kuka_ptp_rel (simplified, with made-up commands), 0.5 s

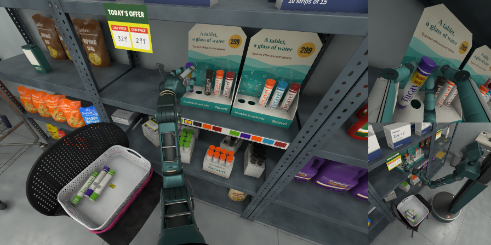R joints -17 38 102 -8 -41 91, 727 83 563, 86 -47 18, -47 -88 -5, 25, tips 0 -34 158, 14 8 153, -11 6 152. Torso joints 310. Base. Head 9 43. Camera 113 13 851, 73 12 -68, 16 -99 0

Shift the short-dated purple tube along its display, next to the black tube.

PTP_REL {A1 11.08, A2 -1.13, A3 8.51, A4 30.53, A5 -9.02, A6 -19.37}
GRIP(9.8)
